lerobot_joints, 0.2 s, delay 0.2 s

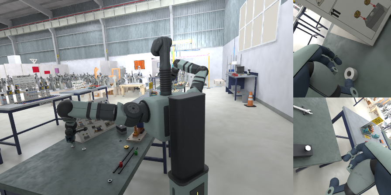R joints 158 53 44 87 75 -13 -52, 509 -408 314, 0 0 -100, 98 -20 0, 26, tips 13 13 91, 13 66 91, 5 37 62, -8 34 55. L joints 131 68 24 93 29 6 -59, 523 468 20, 1 0 -100, -99 -16 -1, 22, tips 13 -15 90, 14 -63 92, 5 -37 63, -8 -34 56. Torso joints 720. Base. Camera -604 525 518, 84 -51 -19, -53 -85 -6
{"right_j1.pos": 158.4, "right_j2.pos": 53.4, "right_j3.pos": 44.0, "right_j4.pos": 87.4, "right_j5.pos": 74.8, "right_j6.pos": -13.0, "right_j7.pos": -52.2, "right_grip.pos": 32, "right_thumb_x.pos": 13.1, "right_thumb_y.pos": 12.8, "right_thumb_z.pos": 90.6, "right_index_x.pos": 13.2, "right_index_y.pos": 65.8, "right_index_z.pos": 91.1, "right_middle_x.pos": 5.2, "right_middle_y.pos": 36.6, "right_middle_z.pos": 62.1, "right_ring_x.pos": -8.4, "right_ring_y.pos": 33.8, "right_ring_z.pos": 55.5, "left_j1.pos": 130.9, "left_j2.pos": 68.2, "left_j3.pos": 23.5, "left_j4.pos": 92.9, "left_j5.pos": 28.8, "left_j6.pos": 6.3, "left_j7.pos": -59.3, "left_grip.pos": 27, "left_thumb_x.pos": 13.4, "left_thumb_y.pos": -15.4, "left_thumb_z.pos": 90.5, "left_index_x.pos": 13.5, "left_index_y.pos": -63.0, "left_index_z.pos": 91.8, "left_middle_x.pos": 4.9, "left_middle_y.pos": -36.5, "left_middle_z.pos": 62.6, "left_ring_x.pos": -8.1, "left_ring_y.pos": -33.6, "left_ring_z.pos": 55.5, "t1.pos": 720.2, "forward.pos": 0.0, "left.pos": 0.0, "turn_left.pos": 0.0}

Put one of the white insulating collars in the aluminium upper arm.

{"right_j1.pos": 158.4, "right_j2.pos": 53.4, "right_j3.pos": 44.1, "right_j4.pos": 87.4, "right_j5.pos": 74.7, "right_j6.pos": -13.0, "right_j7.pos": -52.2, "right_grip.pos": 32, "right_thumb_x.pos": 12.7, "right_thumb_y.pos": 12.5, "right_thumb_z.pos": 90.6, "right_index_x.pos": 13.1, "right_index_y.pos": 65.8, "right_index_z.pos": 91.0, "right_middle_x.pos": 5.2, "right_middle_y.pos": 37.0, "right_middle_z.pos": 62.0, "right_ring_x.pos": -8.4, "right_ring_y.pos": 33.8, "right_ring_z.pos": 55.6, "left_j1.pos": 127.8, "left_j2.pos": 68.0, "left_j3.pos": 23.3, "left_j4.pos": 92.6, "left_j5.pos": 25.8, "left_j6.pos": 7.0, "left_j7.pos": -59.5, "left_grip.pos": 25, "left_thumb_x.pos": 13.4, "left_thumb_y.pos": -17.4, "left_thumb_z.pos": 90.5, "left_index_x.pos": 13.5, "left_index_y.pos": -61.0, "left_index_z.pos": 91.8, "left_middle_x.pos": 4.9, "left_middle_y.pos": -36.5, "left_middle_z.pos": 62.7, "left_ring_x.pos": -8.1, "left_ring_y.pos": -33.6, "left_ring_z.pos": 54.9, "t1.pos": 720.2, "forward.pos": 0.0, "left.pos": -0.1, "turn_left.pos": 0.0}
